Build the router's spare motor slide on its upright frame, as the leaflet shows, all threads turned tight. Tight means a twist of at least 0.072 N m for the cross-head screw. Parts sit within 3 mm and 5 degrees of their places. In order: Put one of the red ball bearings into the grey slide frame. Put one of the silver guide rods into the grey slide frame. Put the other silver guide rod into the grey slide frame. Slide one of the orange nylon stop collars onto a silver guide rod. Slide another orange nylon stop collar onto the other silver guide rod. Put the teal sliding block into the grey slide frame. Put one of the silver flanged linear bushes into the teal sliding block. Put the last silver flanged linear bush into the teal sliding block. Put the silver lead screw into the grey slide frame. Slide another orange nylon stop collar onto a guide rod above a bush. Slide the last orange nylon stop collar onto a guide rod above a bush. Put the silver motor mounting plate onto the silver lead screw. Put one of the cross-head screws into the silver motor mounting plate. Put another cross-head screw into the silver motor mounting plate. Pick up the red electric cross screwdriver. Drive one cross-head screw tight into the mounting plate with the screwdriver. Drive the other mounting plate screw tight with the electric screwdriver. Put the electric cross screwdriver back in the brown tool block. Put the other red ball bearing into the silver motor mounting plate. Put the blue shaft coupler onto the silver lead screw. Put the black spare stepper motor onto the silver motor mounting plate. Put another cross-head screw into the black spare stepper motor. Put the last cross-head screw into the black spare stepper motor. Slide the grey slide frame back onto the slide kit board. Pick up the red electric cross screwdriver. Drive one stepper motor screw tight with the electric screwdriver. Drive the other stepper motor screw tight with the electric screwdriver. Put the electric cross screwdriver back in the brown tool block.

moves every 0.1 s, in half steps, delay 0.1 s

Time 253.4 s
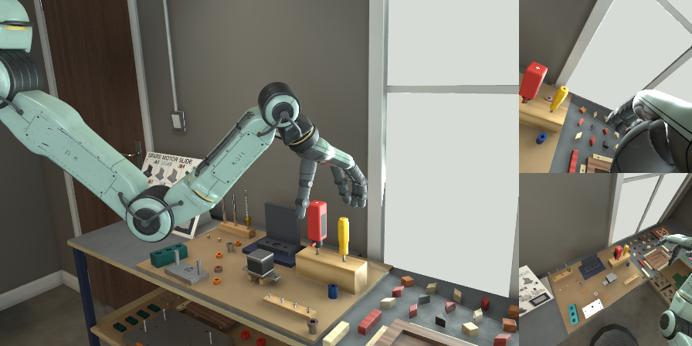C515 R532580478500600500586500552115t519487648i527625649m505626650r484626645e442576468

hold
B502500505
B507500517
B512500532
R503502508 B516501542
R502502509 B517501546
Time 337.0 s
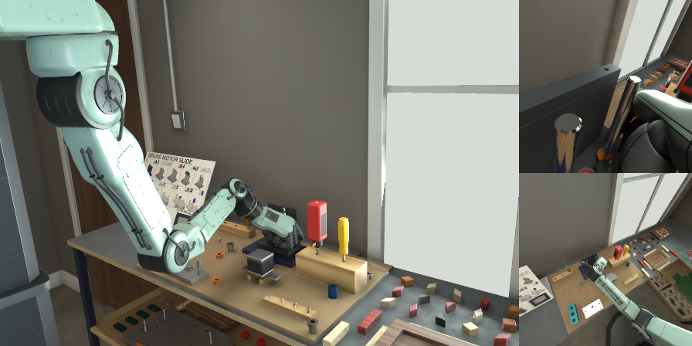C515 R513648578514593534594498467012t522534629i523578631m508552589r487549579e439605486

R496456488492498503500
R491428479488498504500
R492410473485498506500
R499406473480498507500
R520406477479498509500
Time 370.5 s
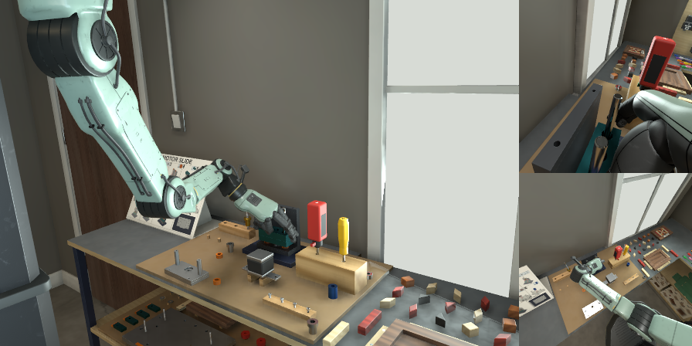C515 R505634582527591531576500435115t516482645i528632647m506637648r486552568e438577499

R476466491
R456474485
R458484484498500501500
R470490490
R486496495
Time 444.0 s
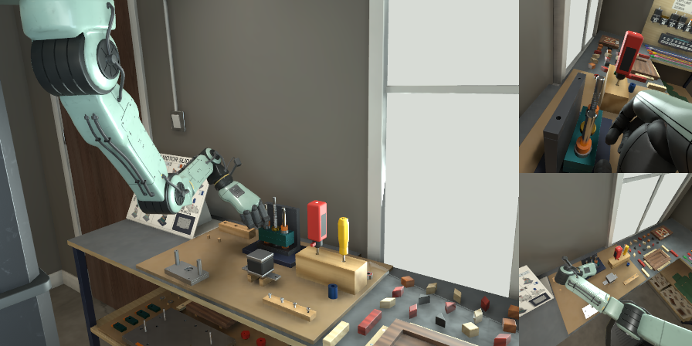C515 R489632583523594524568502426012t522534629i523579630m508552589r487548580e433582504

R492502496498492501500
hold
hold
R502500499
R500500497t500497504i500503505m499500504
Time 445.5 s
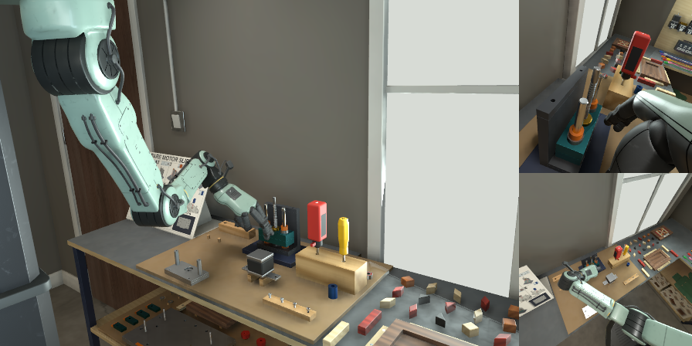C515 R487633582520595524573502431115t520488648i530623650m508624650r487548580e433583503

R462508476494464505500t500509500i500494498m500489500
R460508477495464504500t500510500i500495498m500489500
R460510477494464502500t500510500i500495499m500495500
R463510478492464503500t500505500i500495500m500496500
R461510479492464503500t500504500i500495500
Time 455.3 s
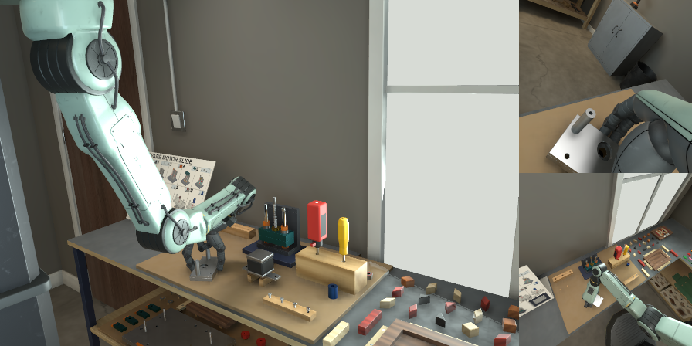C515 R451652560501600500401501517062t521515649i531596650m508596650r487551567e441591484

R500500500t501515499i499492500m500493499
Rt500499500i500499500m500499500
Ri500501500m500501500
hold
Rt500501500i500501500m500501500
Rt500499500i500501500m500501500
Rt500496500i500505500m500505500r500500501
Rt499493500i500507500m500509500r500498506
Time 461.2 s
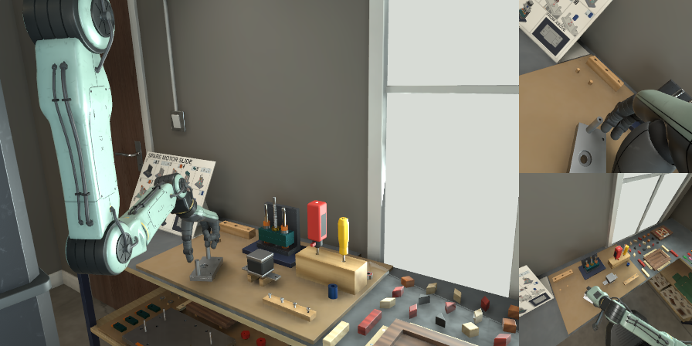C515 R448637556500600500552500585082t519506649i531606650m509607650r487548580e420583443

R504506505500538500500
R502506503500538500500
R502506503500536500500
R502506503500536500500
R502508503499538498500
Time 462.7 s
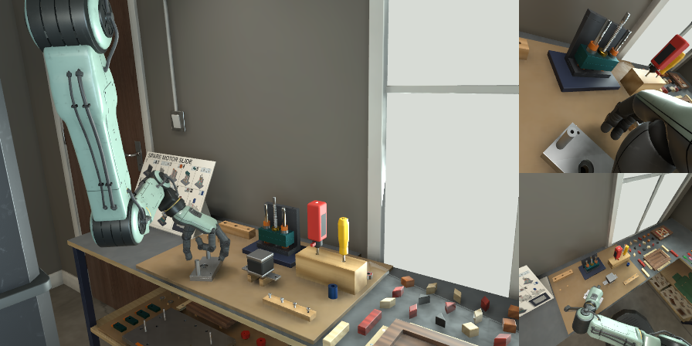C515 R451643559500600501599500490082t519506649i531606650m509607650r487548580e421580471

R501502502498514501500
R500500500498508501500
R500500500
hold
hold
R500516500
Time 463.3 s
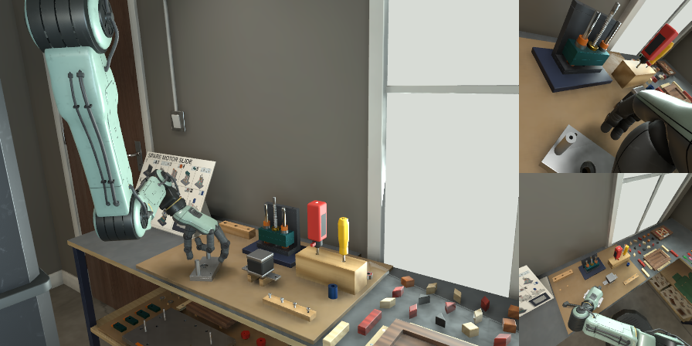C515 R451643559500600500598500482082t519506649i531606650m509607650r487548580e421579474

R500532500
R501532502
R501524502
R500522500
R499520498
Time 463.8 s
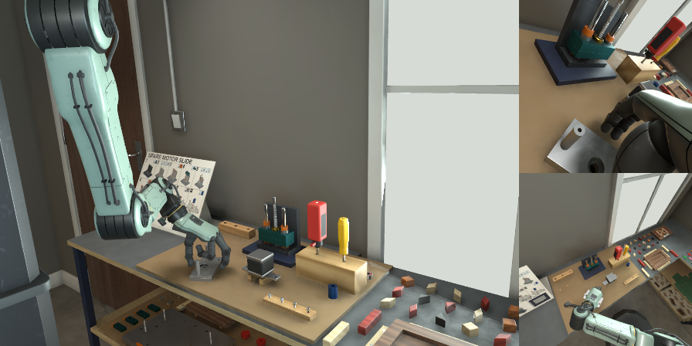C515 R451651559500600500598500482082t519506649i531606650m509607650r487548580e421579476

hold
R500502500
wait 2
Rt500501500i500498500m500498500
Rt500504500i500495500m500495500
Ri500495500
Rt500504500i500495500m500495500
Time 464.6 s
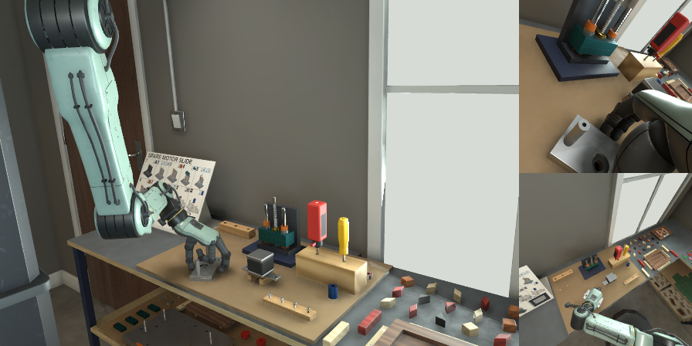C515 R451652559500600500598500482075t520509649i531602650m509603650r487548580e421579476

Rt500504500i500495500m500495500
Rt500504500i500495500m500495500
Rt500504500i500495500m500495500
Rt500504500i500499500m500495500
Rt500499500m500499500
Rt500509499i499495499m499496499r500500499
Rt501521498i499489499m499491498r500500496
Rt502529495i499486498m499487497
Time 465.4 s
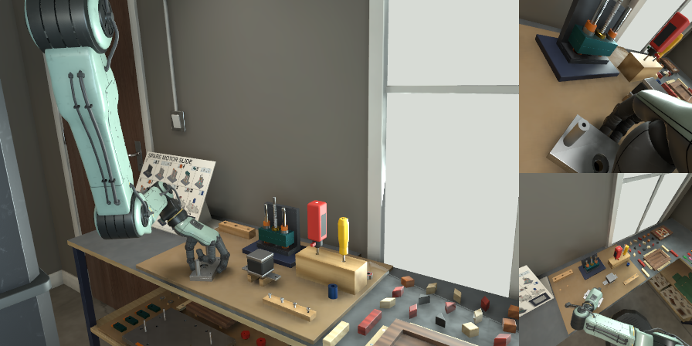C515 R451652559500600500598500482065t520513649i531597650m508597650r487548580e421579476

Rt502528496r500500496
Rt502529495i499484498m500485497r500500497
Rr500500497
Rr500500497
Rr500501497
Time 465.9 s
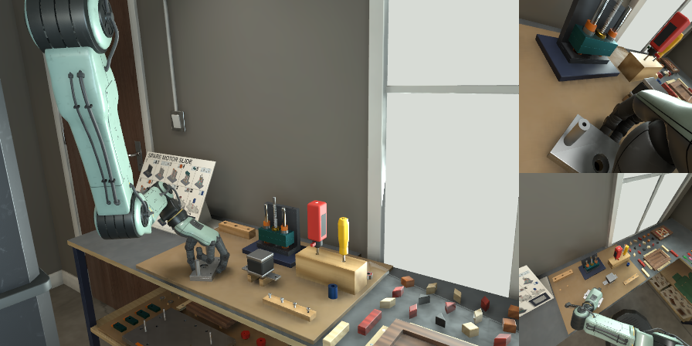C515 R451653559500600500598500482062t520515649i531596650m508596649r487549573e421579476

hold
R500496500r500501497
R501488502500498500500
R511468504500492500500
R522448509500486500500t501529495r500502499
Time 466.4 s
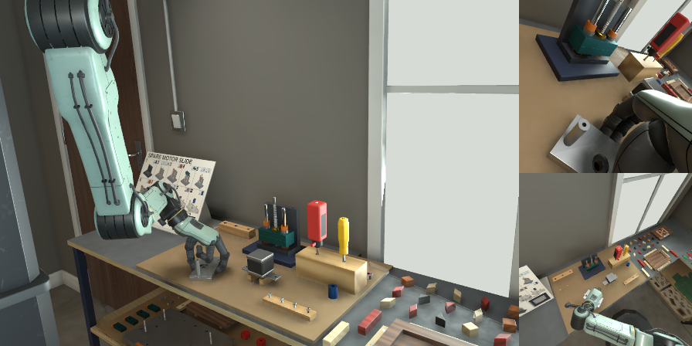C515 R452651559500600500599500484062t520515649i531596650m508596649r487550569e421579475

R538430514500476500500
R550418520502468499500
R553416520502466499500
R553418520500466500500
R554418522500466500500
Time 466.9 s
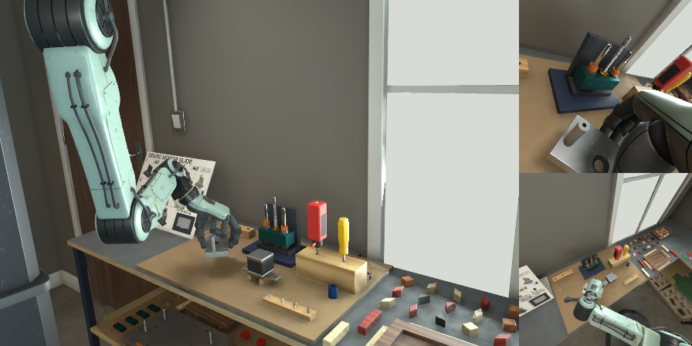C515 R462633563500600500600500507062t519515649i531596650m508596649r487552568e424580471

R554418522502466499500
R558422524502464499500
R563428523500464500500
R569436525500466500500
R575442529502466499500
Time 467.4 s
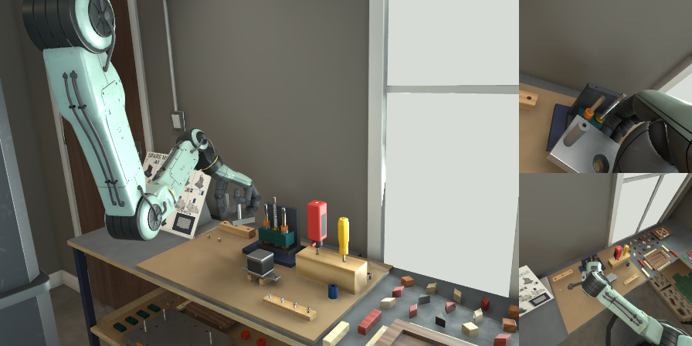C515 R478612570499600500591501540062t519515649i531596650m508596649r487552568e429579474

R579450531502466499500
R580454532502466499500
R579464538502466499500
R574476542502468499500
R551498537502476499500
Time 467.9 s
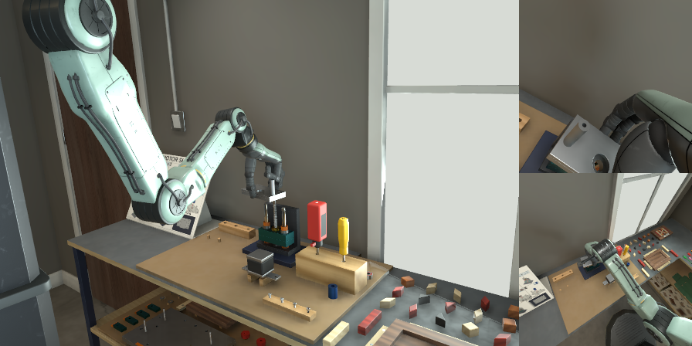C515 R500599579499600500573501568062t519515649i531596650m508596649r487552568e442573485

R527516525500484500500
R507518512
R498508504
R497502500
R499500498502500499500
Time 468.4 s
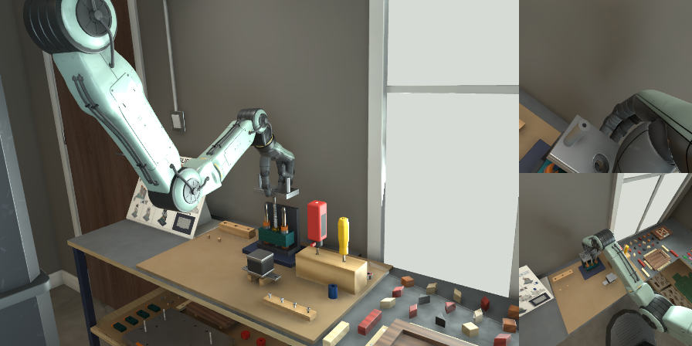C515 R508601585499600499563501577062t519515649i531596650m508596650r487552568e448570490

hold
hold
R498502501502502499500
R497508502502504499500t503529495
R498512501
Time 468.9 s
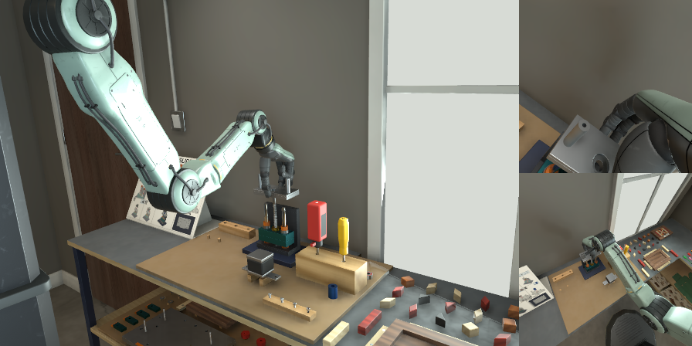C515 R508602585500600501564500577062t519515649i531596650m508596650r487552568e448570489

R500512500
R500518500
R499524498
R499522498
R500516500
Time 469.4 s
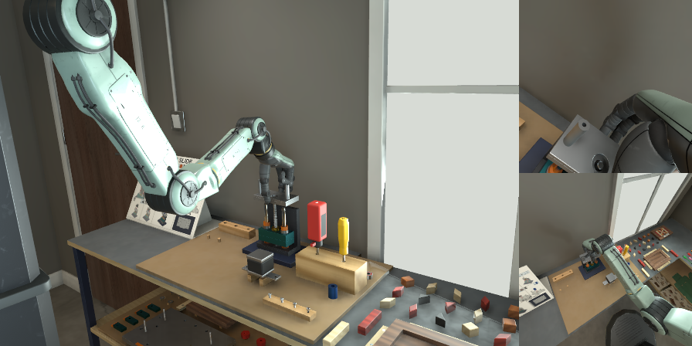C515 R507608586500600501565500576062t520515649i531596650m508596650r487552568e447571488

R500508500
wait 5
R499496498
hold
hold
hold
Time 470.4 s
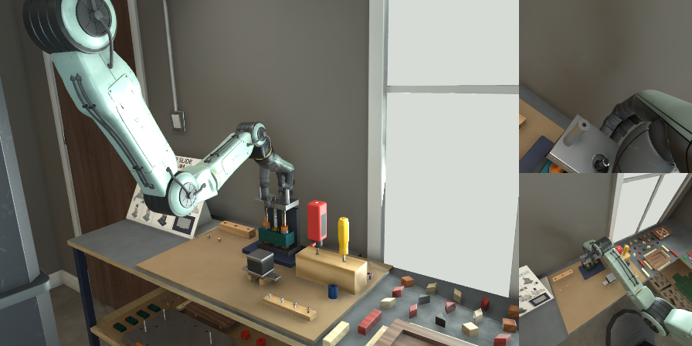C515 R507610586500600501565499576062t520515649i531596650m508596650r487552568e446571488

R500498500
R502500499497498500500
R502502499
R500502500500500500500
R500500500
R499500498
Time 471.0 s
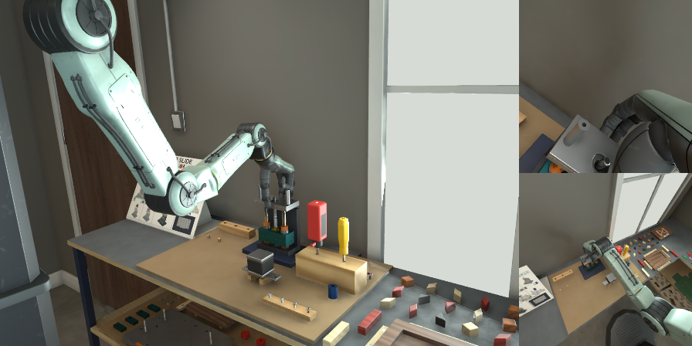C515 R507611586500600500564500577062t520515649i531596650m508596650r487552568e447571488

R499502498
R500502500
R500500500
hold
hold
hold
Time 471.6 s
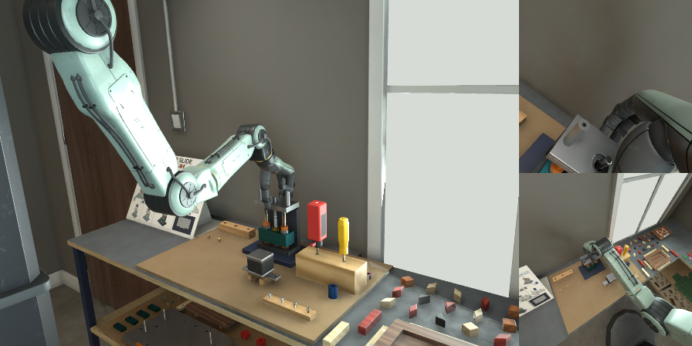C515 R507612586500600500564500577062t520515649i531596650m508596650r487552568e447571488

R500498500
R500500500
R500502500
R500502500500498500500
R499502498
hold
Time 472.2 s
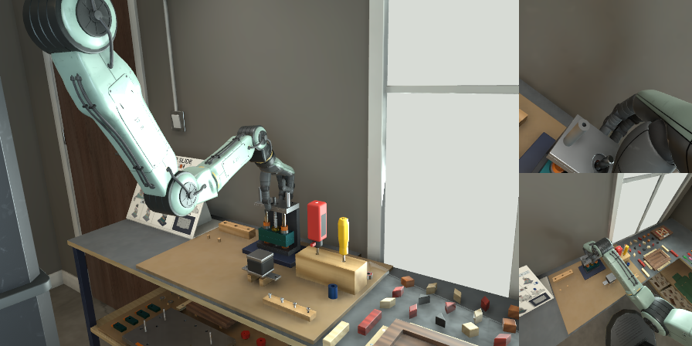C515 R507613586500600500563500577062t520515649i531596650m508596650r487552568e447571488

hold
R500498500
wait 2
R500500500t501522497i499488499m500489498
Rt500508500i500496500m500496500
Rt500499500i500501500m500501500
hold
Ri500501500m500501500
Rt501500500i500501500m500501500
Rt500498500i500503500m500503500
Rt500494500i500506500m500507500r500499503
Rt500495500m500505500r500499506
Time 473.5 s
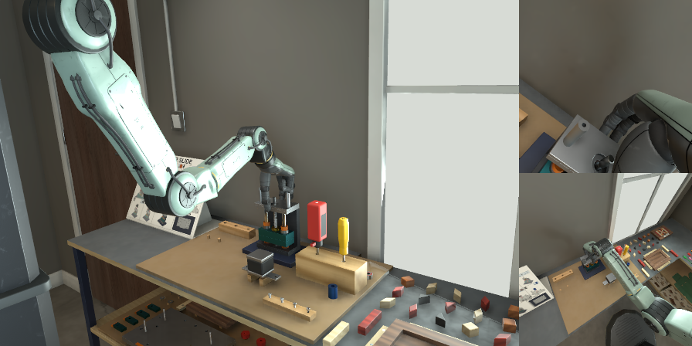C515 R507613586500600500563500577069t520511649i531599650m509600650r487552568e447571488

Rt500498500r500499506
Rr500499506
Rt500501500r500498505
Rr500498504
Rr500499503
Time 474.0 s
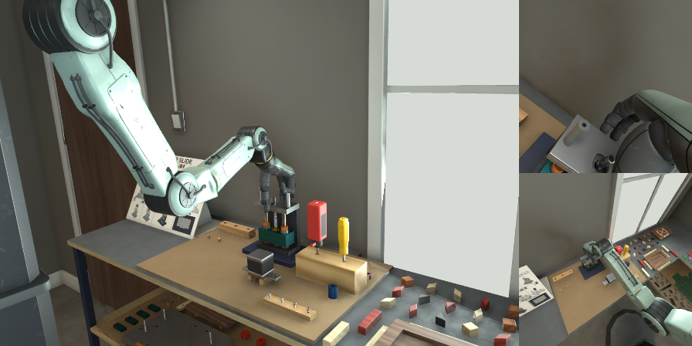C515 R507614586500600500563500577076t520508649i531604650m509604650r487549577e447571488

hold
R500498500
R500494500
R500486500
R500474500
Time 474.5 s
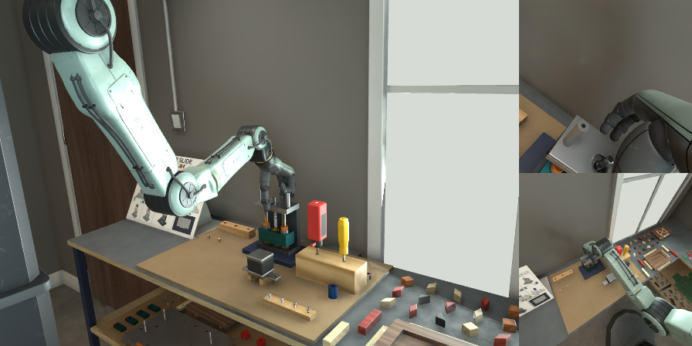C515 R507613586500600500563500577076t520508649i531604650m509604650r487548580e447571488

R500464500
R500460500
R500456500
R500456500
R500460500
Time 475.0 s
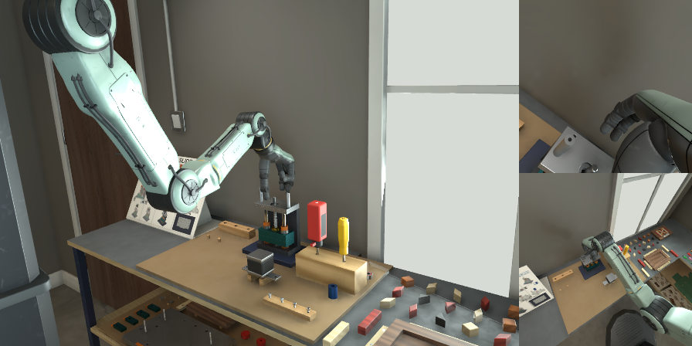C515 R507601586500600500563500577076t520508649i531604650m509604650r487548580e448570490

R500476500
hold
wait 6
Ri499501500m499499500
Rt500495501i497507501m498487497
Rt499488501i493511501m498460476
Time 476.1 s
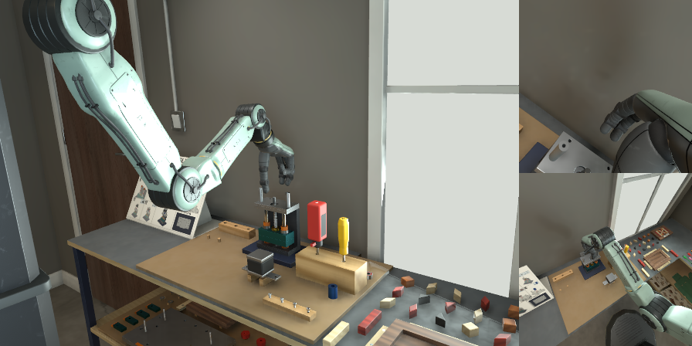C515 R507598586500600500563500577076t520508649i531604650m508603650r487548580e449569491

Rt500483499i492516499m500454454
Rt500485498i493514498m501469452
Ri495508498
Rm501497489
Rm500500493
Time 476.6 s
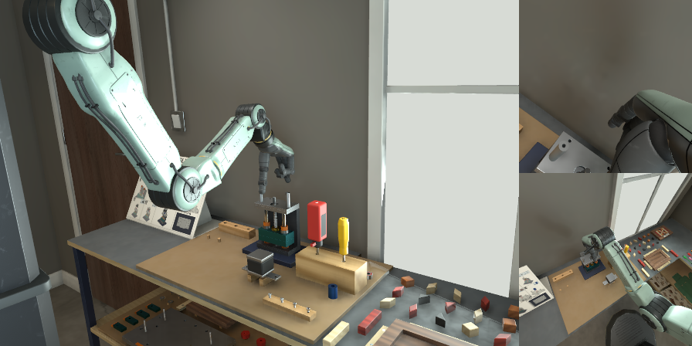C515 R507598586500600500563500577082t519488648i520625649m507553596r487548580e449569491

hold
R489492486t500507501i500497501
R469478459502498499500t500511501i500493501
R458480431502496499500t500513501i500490501
R465496411502494499500t500511500i500490500
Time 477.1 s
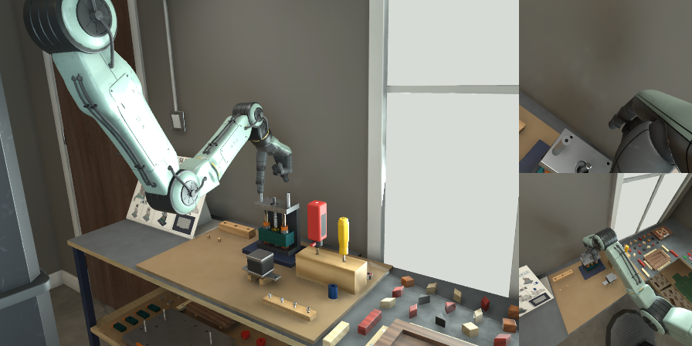C515 R504596582501600500563499578073t520494649i519621650m508553590r487548580e446571487

R482516401502494499500t500510500i500491500
R499534400500494500500t500509499i500491500
R510542404500494500500t500510494i500490498
R513544405500496500500t501511486i500490492
R511548406500496500500t502510484i501490487
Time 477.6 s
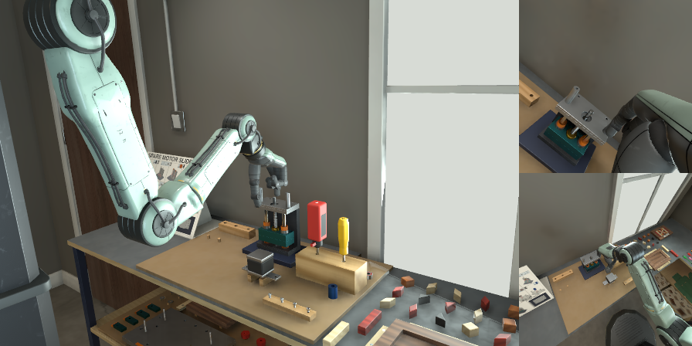C515 R501602553503600503558496581044t520514645i520601648m508553590r487548580e434581462

R509554410502496499500t501506488i502491484
R510562417502496499500t501506493i502491489
R509570423502494499500t501508497i502491495
R508576428t500509498i501491499
R508578431502496499500t500507500i501490500
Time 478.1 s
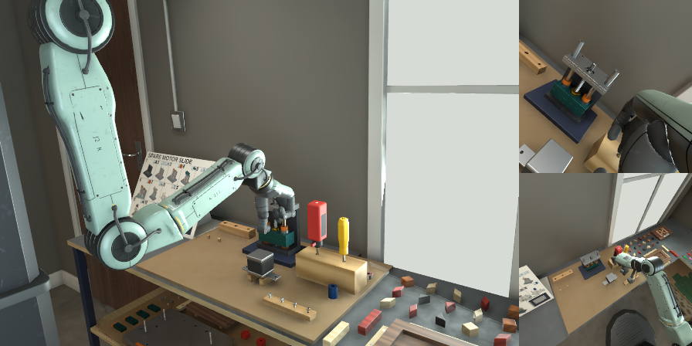C515 R504618530503600505554494584022t522527629i522585631m508553590r487548580e422583448

R508578431502494499500i501495500
R508578431500496497500t501505500i501495500
R508578431500496497500t500498499i500498499
R509574436502496499500t500502498i501492497m500500498r500500498
R506560448t500499500i500499500m501500500r499500500
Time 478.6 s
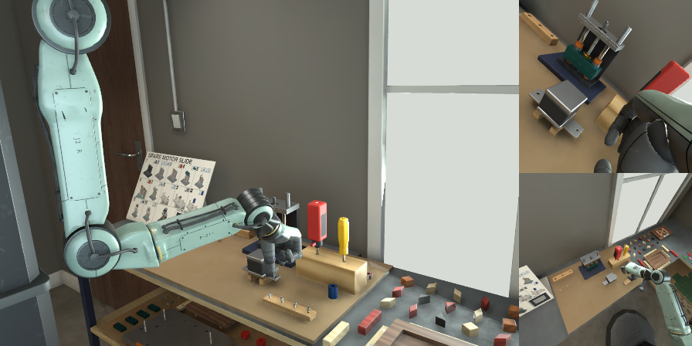C515 R507640511504600507550492586012t522533629i524576630m508553589r487548580e414582445

R503540465499498498500t500503501m500500501r500500501
R503522480t500502500i500499500m500500501r500500501
Rt501507497i501493497m500500497r500500497
Rt500502500i500501500m500500501r500500499
R500500500m500500501r500500501
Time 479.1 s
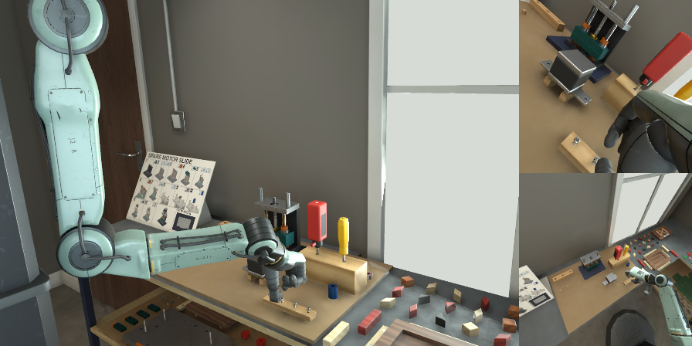C515 R507648504504600508549491587006t522537628i524572629m508553588r486548579e413582445

hold
R500508500
R500520500
R500528500
R499526498
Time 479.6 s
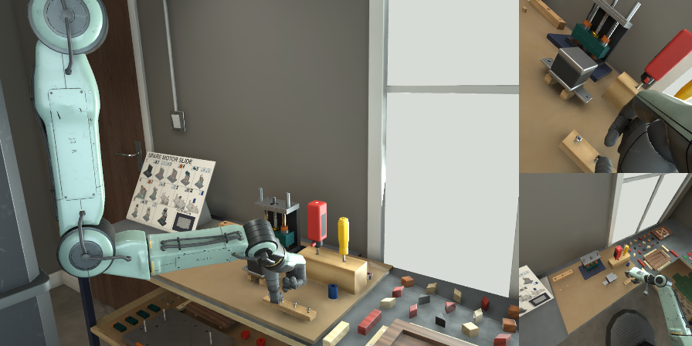C515 R507650504504600507549492587007t522537629i524575630m508553589r486548580e414582445

R500518497
hold
R500502500
hold
hold
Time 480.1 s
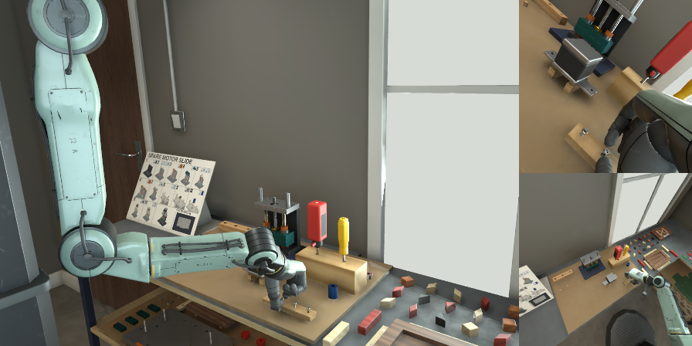C515 R507654504504600507549491587007t522537628i524575630m508553589r486548580e414582446

Rt500504500i500497500
Rt500505500i500496500
Ri500495500
Rt500503500i501495500
Ri501495500
Rt500502500i501495500
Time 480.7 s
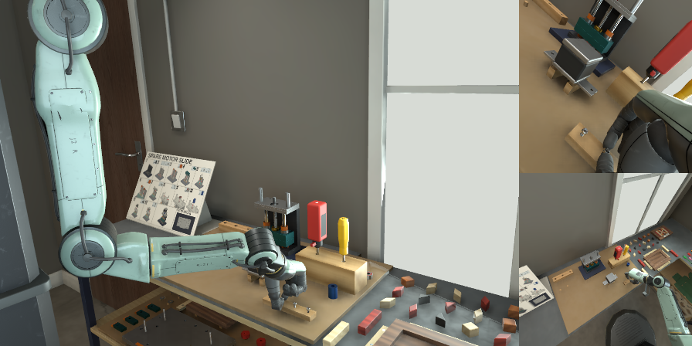C515 R507654504504600507549492587000t522543628i525569631m508553589r486548580e414582446

Rt500498500i499500500
Rt500501499i500499498m500500498r500500498
Rm500500496r500500496
Rt500503499i500497499
Rm500500496r500500496
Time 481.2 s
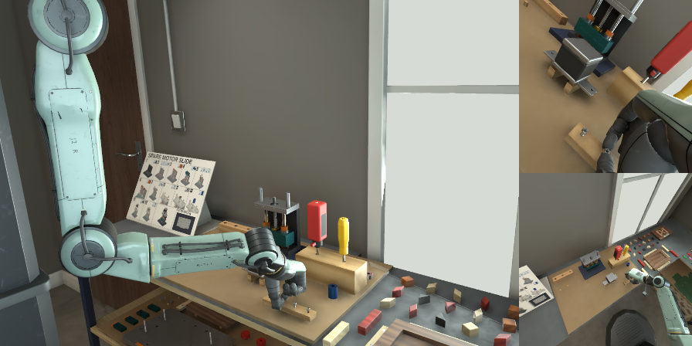C515 R507654504504600507549492587000t522543628i525567629m508553586r486549577e414582446

Ri500498500m500500496r500500497
Rt500501500i500499500m500500496r500501497
R500498500m500500498
R500494500
R500486500t501502500
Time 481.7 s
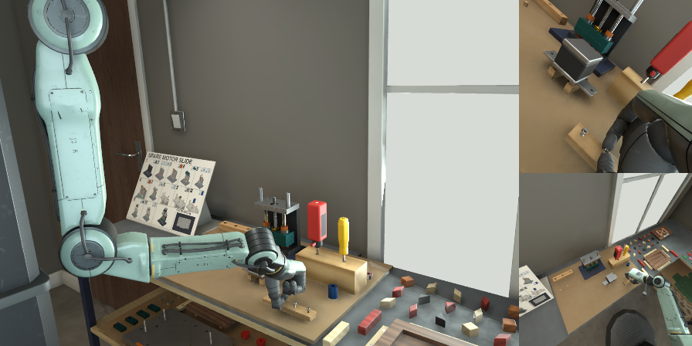C515 R507654504504600507549491587000t522543628i525567631m508553581r486549572e414582446

R500476500
R499462516
R496446541502498499500
R492436562502496499500
R492432572500494500500
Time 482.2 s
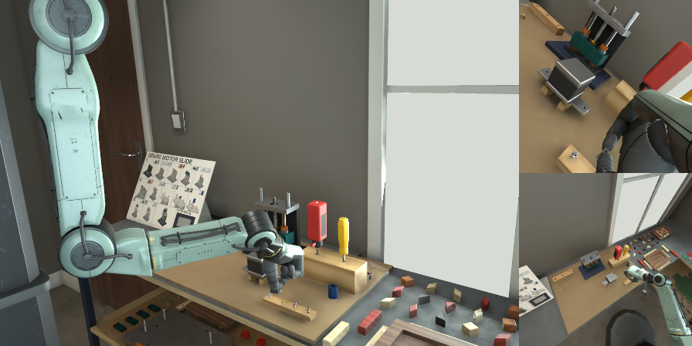C515 R507644510505600508548491587000t523543628i525567631m508553581r486549572e414582445

R492432576
R492432576501496502500t500502499i500497499m500500501
R491432574503494500500
R491434574t500503499m500500499
R491434577503496500500m500500499
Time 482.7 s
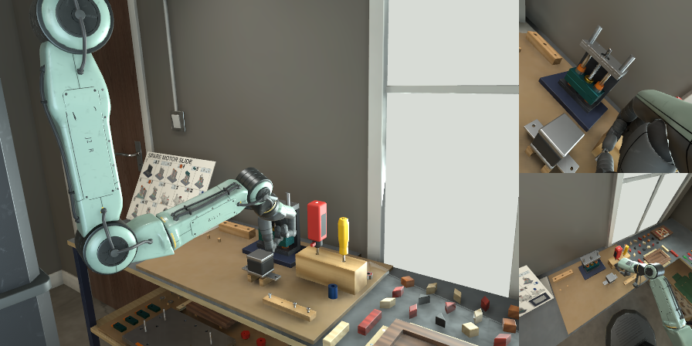C515 R504623532505600508544491589000t522543628i525567631m508553582r486549572e423583449

R491434577503494500500r500501499
R491440580m500500499
R490448586500496500500
R491456590500494500500m500500501
R490464593503494500500r500499501
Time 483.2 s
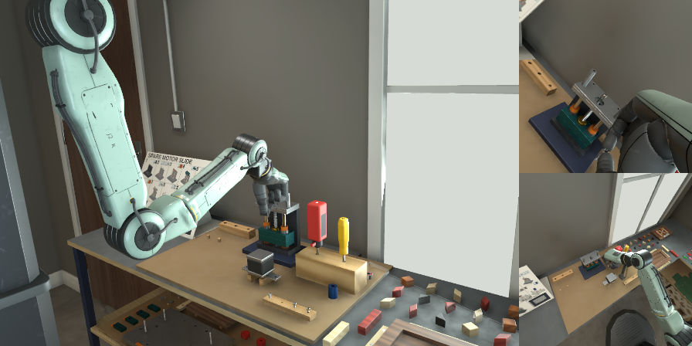C515 R501607556505600508540490591000t522543628i525567631m508553581r486550572e435581462

R490468596503496500500
R487468595502496499500
R490470596502496499500
R494478598503494500500m500500499
R506498594503494500500i501496498r500501499
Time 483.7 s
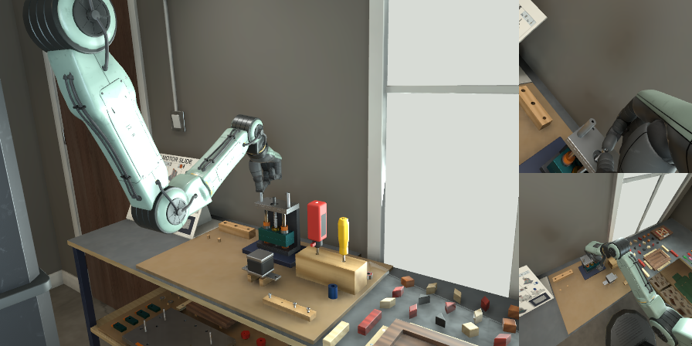C515 R498600580504599509537490592000t522543628i525567631m508553582r486549572e442576477

R522526581502496499500m500500498r500501498
R529544561502496499500t501503499
R524546535
R515536514
R507520502
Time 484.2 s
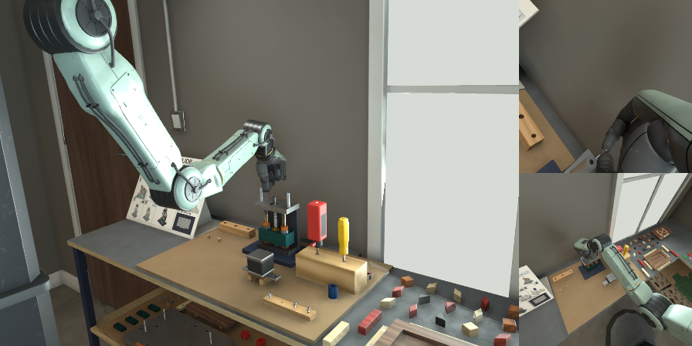C515 R503608598504600509533490594000t522543629i525566631m508553580r486550571e449569491

R503510498i500498499
Rm500500501r500500501
hold
R500500500t500502499m500500502r500499502
hold
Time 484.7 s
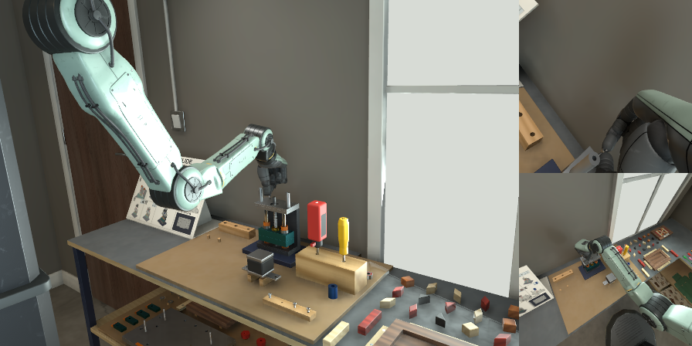C515 R504610598504599510533489594000t523543629i525567631m508553580r486550571e449569491

R500502500501500502500
R502506503502500503500
R504508502502500503500
R503506500
R500506500
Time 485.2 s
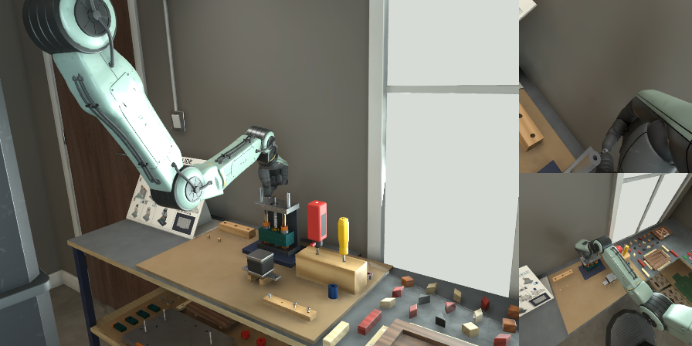C515 R504611598502599511534488593000t522543629i525567631m508553582r486549573e450569491

R498506501
hold
R500502500t500501500i500499500
Rt500500501i500500501m500500508r500499507
Rt500503501i500498501
